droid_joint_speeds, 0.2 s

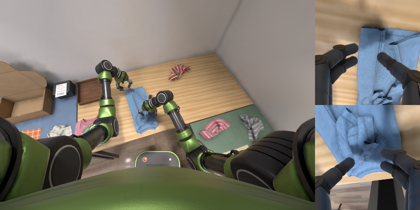R joints -28 1 107 45 -85 123, 403 69 77, -6 17 -98, 3 -98 -17, 41, tips 0 -30 146, 12 28 146, -12 28 146. L joints 10 23 83 39 -96 108, 620 242 89, 0 0 -100, 34 -94 0, 30, tips 0 24 145, 12 -23 147, -12 -23 146. Torso joints 643. Base. Head 0 63. Camera 97 1 829, 45 0 -89, 0 -100 0

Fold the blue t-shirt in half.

[-0.06, -0.13, 0.38, -0.47, -0.01, 0.58, 0.68, 0.000, 0.000, 0.000, 0.000, 0.000, 0.000, 0.000, 0.000, 0.000, 0.00, 0.00, 0.00, 0.00, 0.00, 0.00, 0.76, 0.000, 0.000, 0.000, 0.000, 0.000, 0.000, 0.000, 0.000, 0.000, 0.000, 0.000, 0.000, 0.00, 0.00, 0.00]
